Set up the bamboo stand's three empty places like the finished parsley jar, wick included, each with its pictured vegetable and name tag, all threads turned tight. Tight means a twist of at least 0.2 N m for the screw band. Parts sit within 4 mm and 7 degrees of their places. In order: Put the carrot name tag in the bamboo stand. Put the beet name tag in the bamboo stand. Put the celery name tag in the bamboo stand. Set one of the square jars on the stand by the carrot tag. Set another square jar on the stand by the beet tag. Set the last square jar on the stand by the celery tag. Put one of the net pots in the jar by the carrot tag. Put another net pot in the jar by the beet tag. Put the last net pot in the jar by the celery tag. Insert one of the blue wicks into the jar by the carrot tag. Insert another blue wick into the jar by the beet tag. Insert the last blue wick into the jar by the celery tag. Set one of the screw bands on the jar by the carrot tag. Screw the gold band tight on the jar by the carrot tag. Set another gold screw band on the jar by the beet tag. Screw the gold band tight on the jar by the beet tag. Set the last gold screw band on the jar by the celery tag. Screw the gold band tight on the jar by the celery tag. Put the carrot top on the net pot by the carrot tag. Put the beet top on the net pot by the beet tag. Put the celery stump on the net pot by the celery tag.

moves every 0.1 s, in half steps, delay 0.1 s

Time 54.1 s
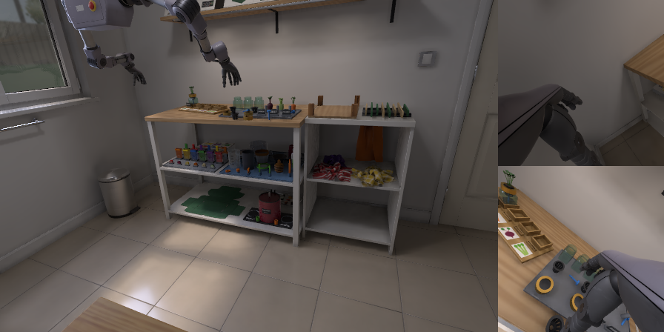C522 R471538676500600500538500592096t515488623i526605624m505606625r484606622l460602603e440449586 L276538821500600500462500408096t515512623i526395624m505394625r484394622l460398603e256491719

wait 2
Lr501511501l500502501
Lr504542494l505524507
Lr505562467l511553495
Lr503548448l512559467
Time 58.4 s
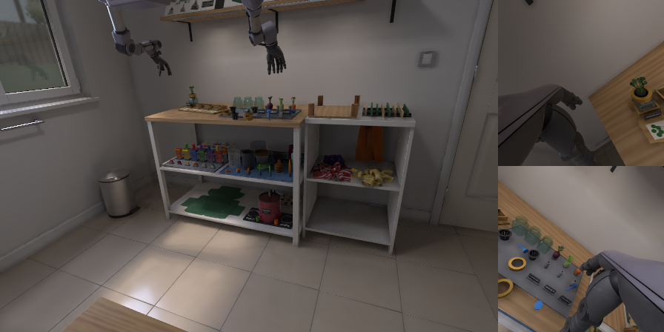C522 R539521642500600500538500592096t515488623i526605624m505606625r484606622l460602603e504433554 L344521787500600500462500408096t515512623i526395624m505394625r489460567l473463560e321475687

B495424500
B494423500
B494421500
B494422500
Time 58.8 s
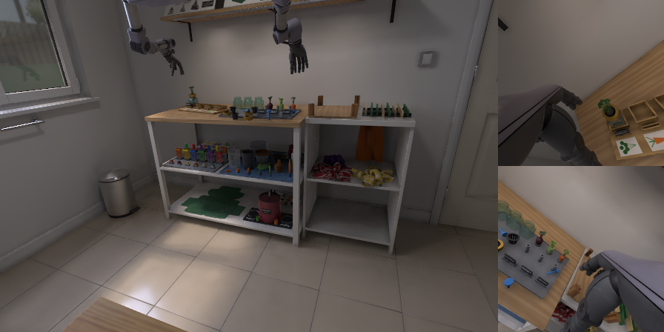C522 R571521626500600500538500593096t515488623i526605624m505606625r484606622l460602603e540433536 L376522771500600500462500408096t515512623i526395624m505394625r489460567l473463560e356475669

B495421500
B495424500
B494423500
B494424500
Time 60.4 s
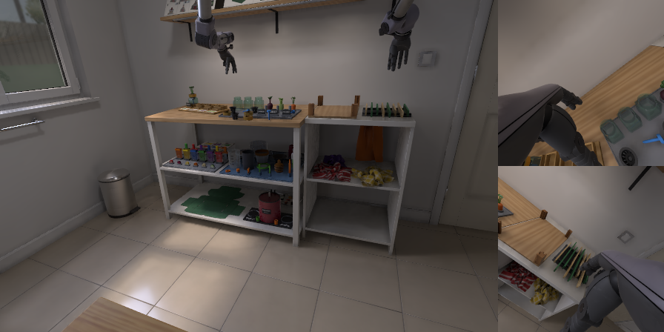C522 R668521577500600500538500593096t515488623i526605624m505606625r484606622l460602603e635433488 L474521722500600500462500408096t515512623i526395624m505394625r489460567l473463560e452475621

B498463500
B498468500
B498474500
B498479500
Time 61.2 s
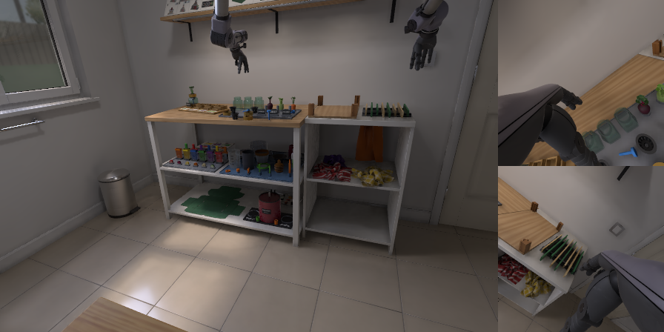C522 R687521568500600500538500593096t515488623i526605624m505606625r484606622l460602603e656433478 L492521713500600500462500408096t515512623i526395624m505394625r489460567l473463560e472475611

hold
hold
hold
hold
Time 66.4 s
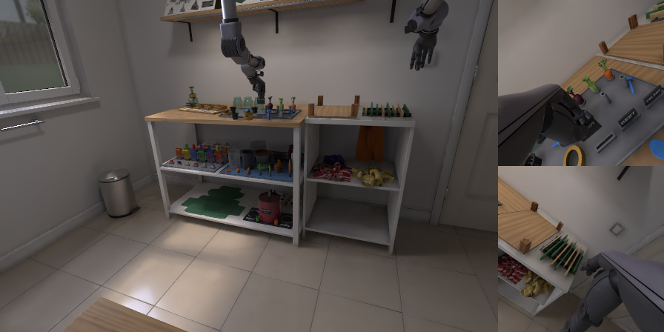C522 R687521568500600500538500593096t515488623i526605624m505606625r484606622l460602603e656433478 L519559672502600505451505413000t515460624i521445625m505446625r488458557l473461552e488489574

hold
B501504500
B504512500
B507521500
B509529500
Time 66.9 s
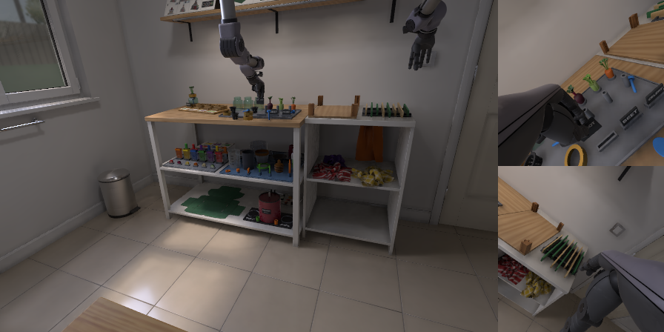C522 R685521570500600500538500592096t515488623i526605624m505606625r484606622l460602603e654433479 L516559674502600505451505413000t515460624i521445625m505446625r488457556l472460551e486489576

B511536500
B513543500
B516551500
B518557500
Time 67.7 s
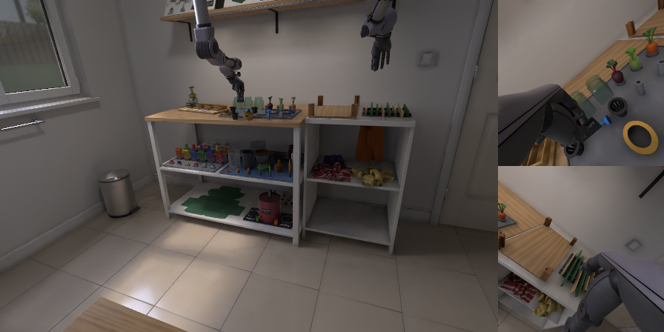C522 R651521598500600500538500592096t515488623i526605624m505606625r484606622l460602603e623433505 L483559702502600505451505413000t515460624i521445625m505446625r488457556l472460551e455489602

B522569500
B522570500
B522568500
B521566500
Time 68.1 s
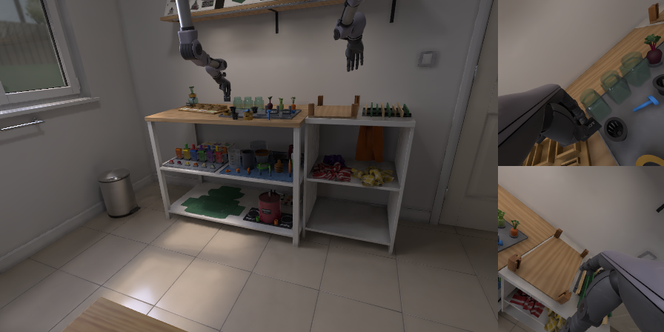C522 R625521620500600500538500592096t515488623i526605624m505606625r484606622l460602603e594433530 L457559724502600505451505413000t515460624i521445625m505446625r488457556l472460551e426489626

B520563500
B518558500
B516552500
B515547500
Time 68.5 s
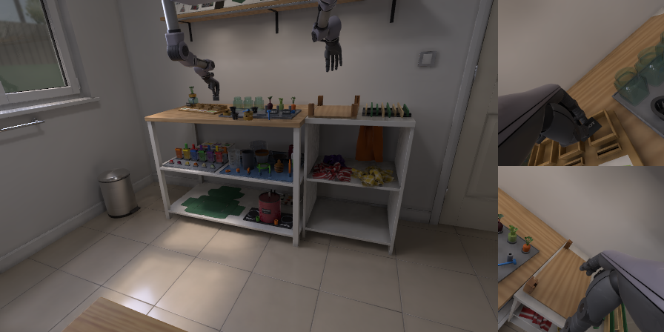C522 R607521635500600500538500592096t515488623i526605624m505606625r484606622l460602603e579433543 L439559739502600504451505413000t515460624i521445625m505446625r488457556l472460551e410489639

B513539500
B510533500
B507524500
B505516500
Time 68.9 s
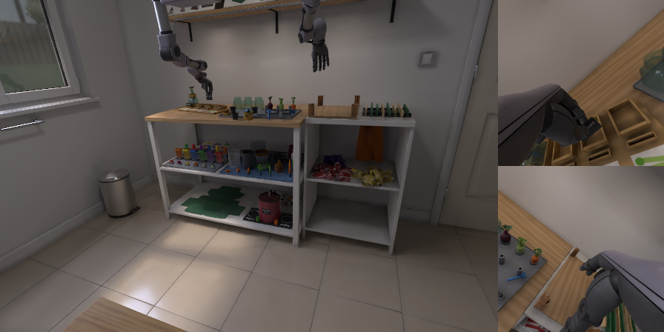C522 R594521646500600500538500593096t515488623i526605624m505606625r484606622l460602603e565433555 L426559750502600505451505413000t515460624i521445625m505446625r488457556l472460551e397489651

B503507500
hold
hold
hold
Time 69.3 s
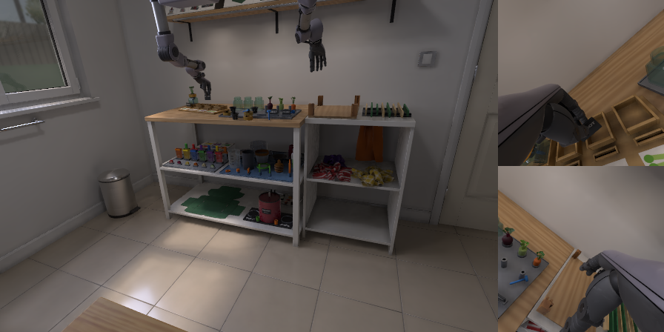C522 R592521647500600500538500592096t515488623i526605624m505606625r484606622l460602603e562433557 L424559752502600504451505413000t515460624i521445625m505446625r488457556l472460551e393489654

hold
hold
L483506511498506505500
L463514523495514512500
L436522541492524520500
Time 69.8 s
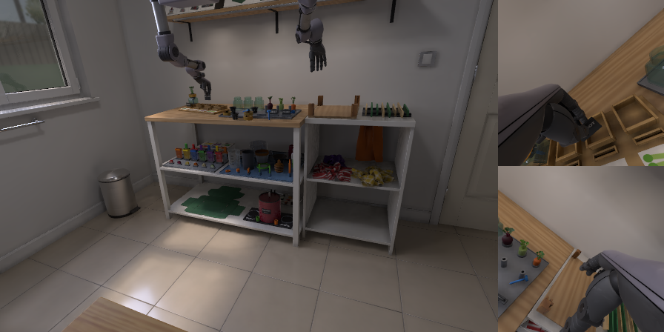C522 R592521647500600500538500592096t515488623i526605624m505606625r484606622l460602603e562433557 L422560753500600504448503414000t515460624i521445625m505446625r488457556l472460551e391488658

L422528550492532524500
L425528547492530524500
L438524538494526519500
L459524525496518513500
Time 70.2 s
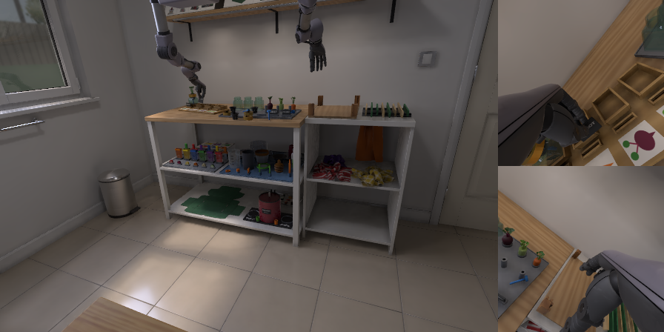C522 R592521648500600500538500593096t515488623i526605624m505606625r484606622l460602603e561433557 L408565761486599500434491425000t515460624i521445625m505446625r488457556l472460551e387485670

L474522515498512510500
L488514506
hold
hold
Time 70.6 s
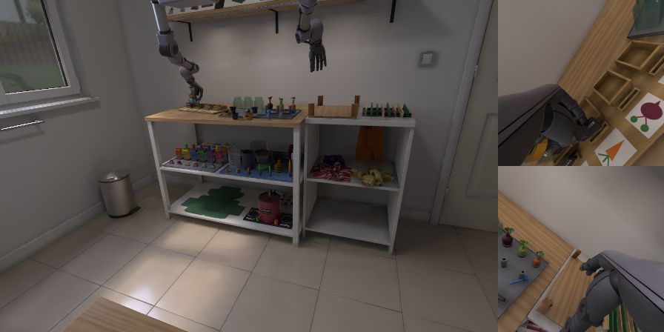C522 R592521648500600500538500592096t515488623i526605624m505606625r484606622l460602603e561433557 L401569765479598500428484432000t515460624i521445625m505446625r488457556l472460551e387482678

hold
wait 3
L503506496
L504512496
L504516496
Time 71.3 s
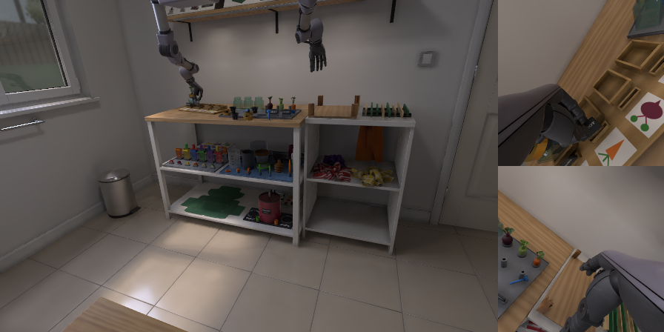C522 R592521648500600500538500593096t515488623i526605624m505606625r484606622l460602603e561433557 L401569765479598500428484432000t515460624i521445625m505446625r488457556l472460551e387482678

L502516499
L504512500
L509506500
L505502502499498494500
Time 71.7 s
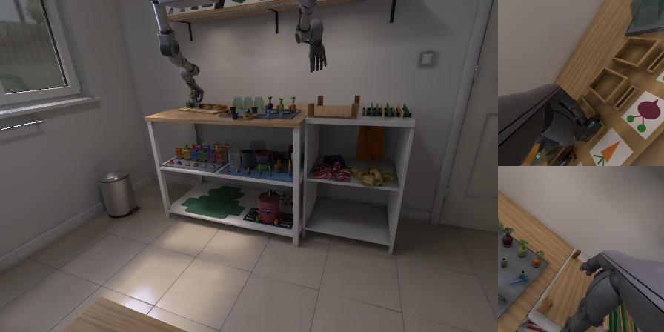C522 R592521648500600500538500593096t515488623i526605624m505606625r484606622l460602603e561433557 L402573764479598499428484432000t515460624i521445625m505446625r488457556l472460551e389482680

L496504502498496487500
L489504501496496484500
L491504500497498481500
L492502502496498479500
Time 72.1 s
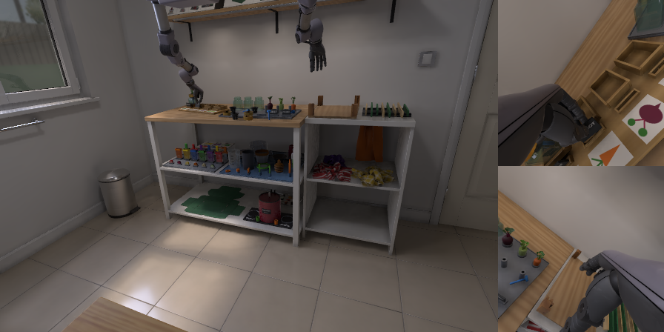C522 R592521648500600500538500593096t515488623i526605624m505606625r484606622l460602603e561433557 L402573764486599498429488431000t515460624i521445625m505446625r488457556l472460551e387481681

L491504500497498481500t502488496i499509497
L493502499504498485500
L493502495510500488500
L492504493512500489500
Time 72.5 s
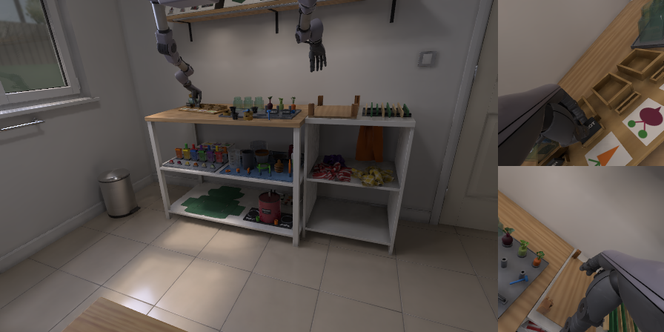C522 R592521648500600500538500593096t515488623i526605624m505606625r484606622l460602603e562433557 L401574764498600497429497430000t515460624i521445625m505446625r488457556l472460551e383480684

L490504494512500489500
L495506498
L499508498
hold
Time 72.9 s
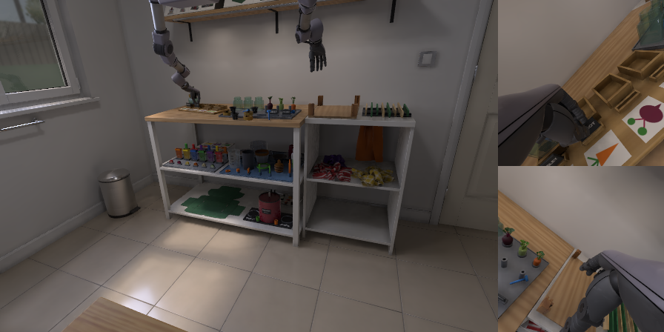C522 R592521647500600500538500593096t515488623i526605624m505606625r484606622l460602603e562433557 L400575763505600505429507430000t515460624i521445625m505447625r488457556l472460551e379480681

hold
hold
hold
Lt502487495m500504498
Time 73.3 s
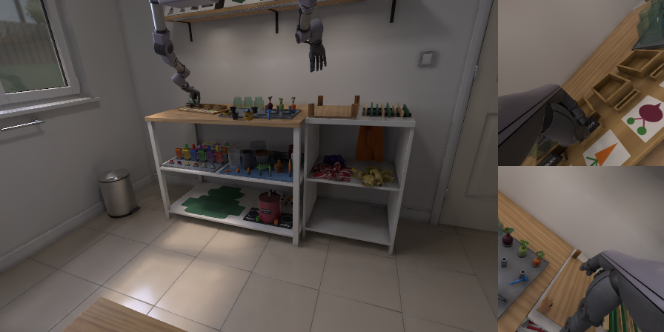C522 R592521648500600500538500593096t515488623i526605624m505606625r484606622l460602603e561433557 L400576764505600505429507430000t515460624i521445625m505447625r488457556l472460551e380480682

Lt501490497i499507498m500503499
Lt500497499i500502499m500501499
Lt500501500i500500499m500500499
L500500500i500499500m500499500
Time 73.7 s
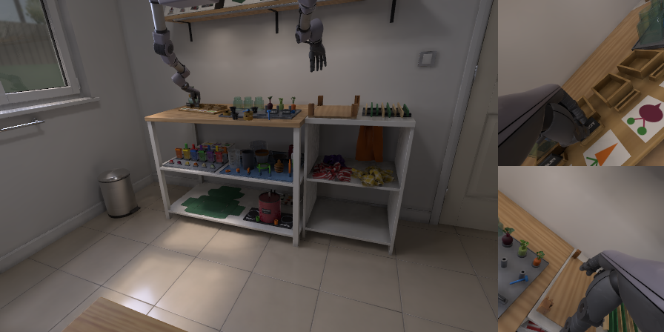C522 R592521648500600500538500593096t515488623i526605624m505606625r484606622l460602603e561433557 L400576764505600505429507430001t515461624i521445625m505446625r488457556l472460551e380480682

Lt500501500i500499500m500499500
Li500499500m500499500
L500496500t500503500i500497500m500497500
L500482500t500506500i501494500m500493500r500501503l500501502
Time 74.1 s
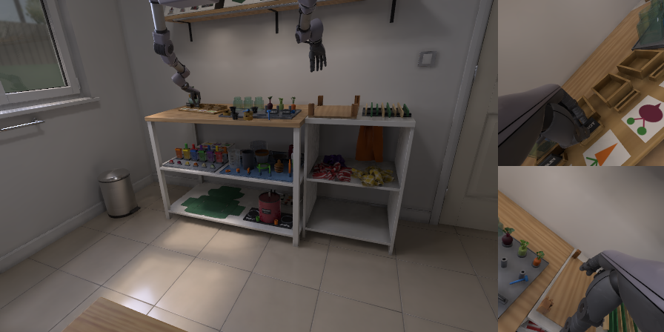C522 R592521648500600500538500592096t515488623i526605624m505606625r484606622l460602603e561433557 L400576764505600505429507430004t515463625i521443625m505445625r488457556l472460551e380480682

L501466497r500501505l500501504
L509460491500496500500m500496501r500501505l500501504
L520460483500492500500t500501500m500499501r500501505l500501505
L540460469500488500500t500503500i500497500m500496501r500501505l500501504
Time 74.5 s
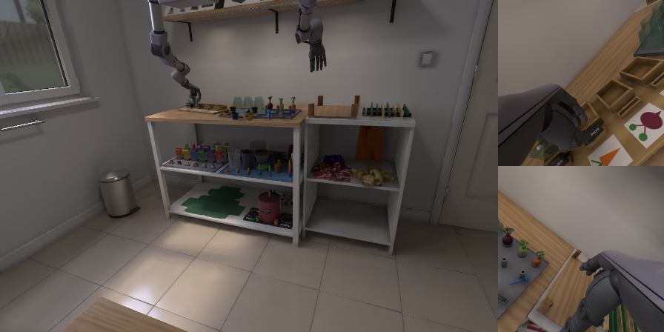C522 R592521648500600500538500593096t515488623i526605624m505606625r484606622l460602603e562433557 L402568762505600505431507428015t515468625i522438625m505438625r489459562l473462556e376483672

L552462460500486500500m500497500r500501504l500501503
L551466459502484499500t500503500
L538476469500488500500l500500501
L520486483500492500500
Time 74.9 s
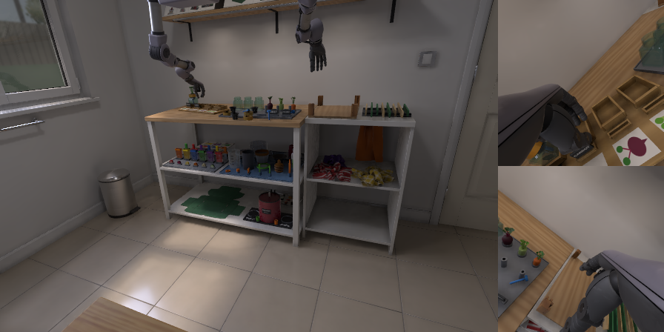C522 R592521647500600500538500593096t515488623i526605624m505606625r484606622l460602603e562433557 L411561754504600506438507422021t515471625i522435625m505435625r489460566l473462559e380487659

hold
hold
hold
hold
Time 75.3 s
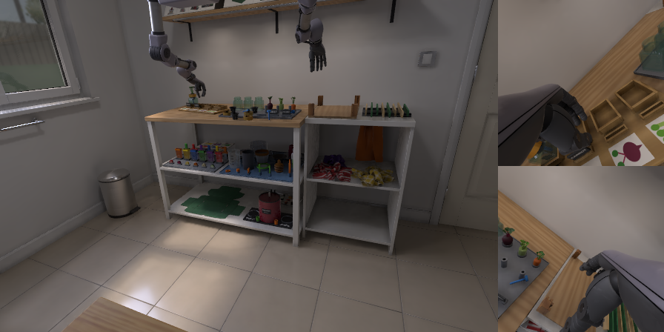C522 R592521648500600500538500593096t515488623i526605624m505606625r484606622l460602603e561433557 L412560754504600506439507421021t515472624i522435625m505435625r489460566l473462559e381487658

B500499500
B499495500
B497487500
B495479500
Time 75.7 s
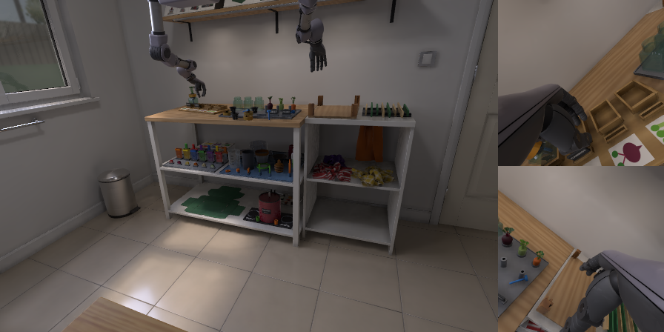C522 R594522647500600500538500593096t515488623i526605624m505606625r484606622l460602603e563433556 L414560753504600506439507421021t515472624i522435625m505435625r489460566l473462559e382487656

B493471500
B492464500
B491457500
L502500499 B489450500
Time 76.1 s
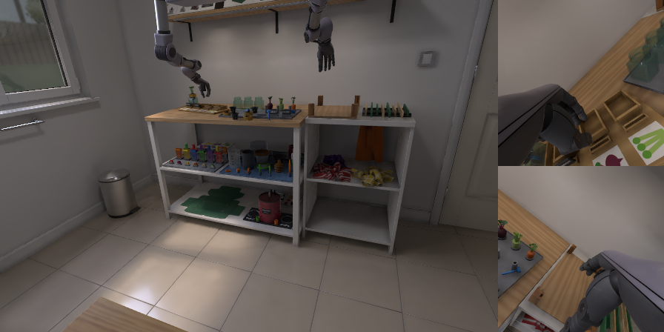C522 R606522638500600500538500592096t515488623i526605624m505606625r484606622l460602603e575433548 L426560744504600506439507421021t515472624i522435625m505435625r489460566l473462559e394487648

B488444500
B487440500
B486435500
B484431500
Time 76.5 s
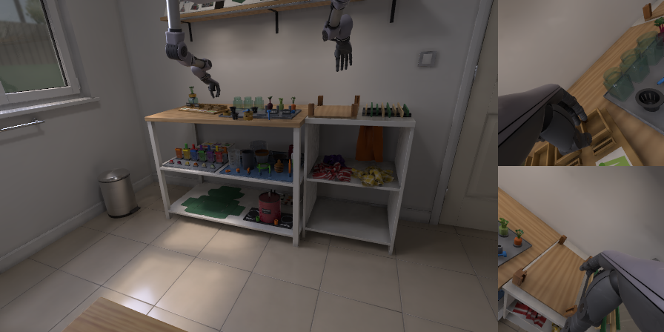C522 R624522626500600500538500593096t515488623i526605624m505606625r484606622l460602603e590433538 L443560732504600506439507421021t515472624i522435625m505435625r489460566l473462559e409487638

B484431500
B484428500
B484427500
B484428500
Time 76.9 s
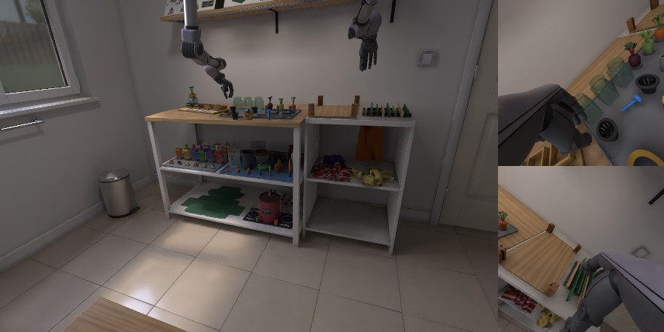C522 R649521608500600500538500592096t515488623i526605624m505606625r484606622l460602603e615433520 L469560714504600506439507421021t515472624i522435625m505435625r489460566l473462559e434487620

B484428500
B484431500
B485433500
B486437500
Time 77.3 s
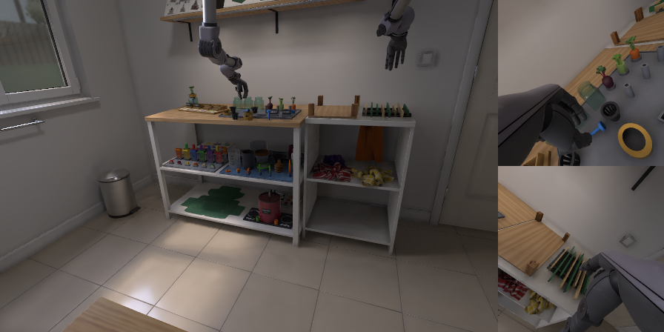C522 R676521589500600500538500593096t515488623i526605624m505606625r484606622l460602603e645433499 L496560695504600506439507421021t515472624i522435625m505435625r489460566l473462559e464487599

B487443500
B488448500
B490454500
B492461500
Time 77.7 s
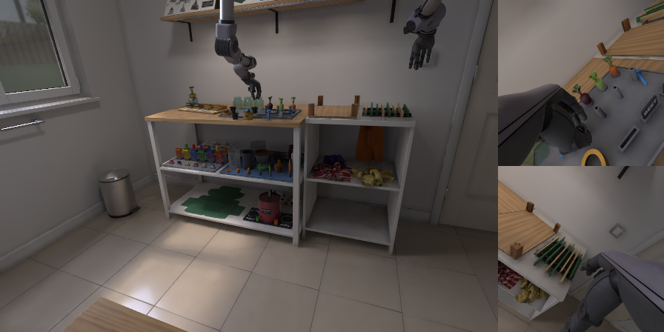C522 R695521576500600500538500592096t515488623i526605624m505606625r484606622l460602603e664433486 L515560682504600506439507421021t515472624i522435625m505435625r489460566l473462559e483487586

B493468500
B494475500
B496483500
B498491500
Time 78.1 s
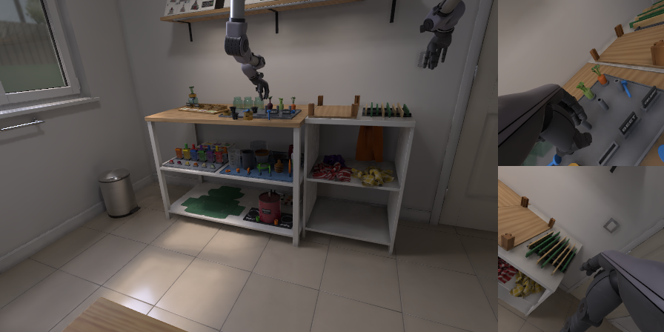C522 R704521569500600500538500593096t515488623i526605624m505606625r484606622l460602603e673433479 L524560675504600506439507421021t515472624i522435625m505435625r489460566l473462559e492487579

hold
hold
hold
hold
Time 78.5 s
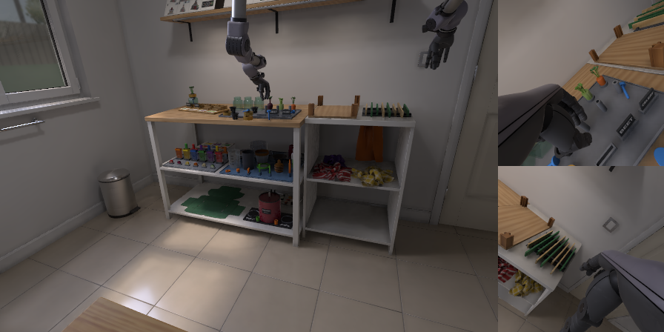C522 R705521569500600500538500593096t515488623i526605624m505606625r484606622l460602603e674433479 L524560675504600506439507421021t515472624i522435625m505435625r489460566l473462559e493487579

hold
L502502499
L512508489500496500500
L526516480500492500500
L543528465498488501500
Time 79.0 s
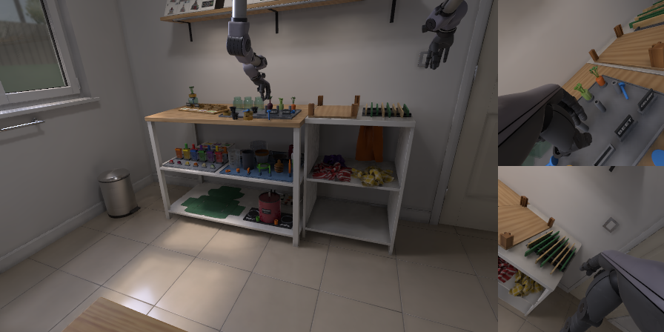C522 R705521569500600500538500592096t515488623i526605624m505606625r484606622l460602603e674433479 L526561674504600506441507420021t515472624i522435625m505435625r489460566l473462559e494488578

L553534459498484501500
L551532459498486501500
L537524470500490500500
L518512486500494500500
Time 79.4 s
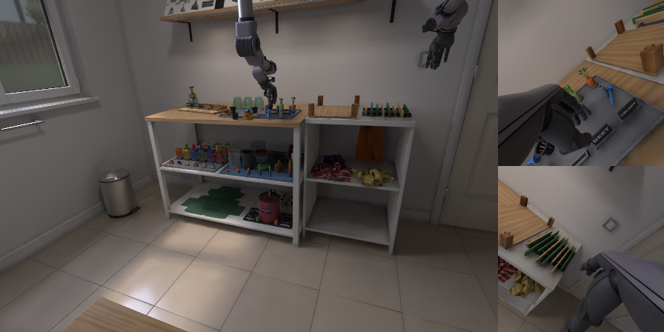C522 R705521569500600500538500592096t515488623i526605624m505606625r484606622l460602603e674433479 L536567666503600505448506415021t515472624i522435625m505435625r489460566l473462559e504489572

hold
L500500500
hold
hold
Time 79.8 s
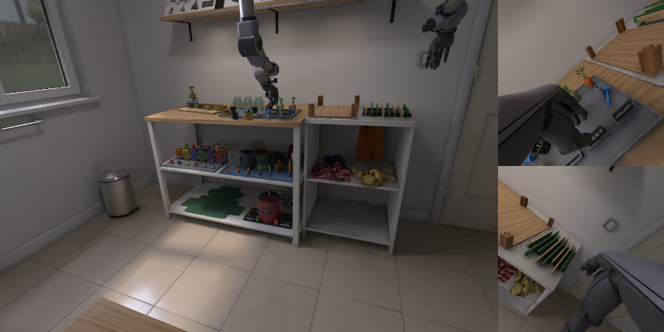C522 R705521569500600500538500592096t515488623i526605624m505606625r484606622l460602603e674433479 L537568665503600505450506414021t515472624i522435625m505435625r489460566l473462559e506489570

L500500500
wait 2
L500518500
L500534500499500503500t500498500i500502500m500502500
L500542500t500494500i500505500m500505500
L500540500i500505500m500505500
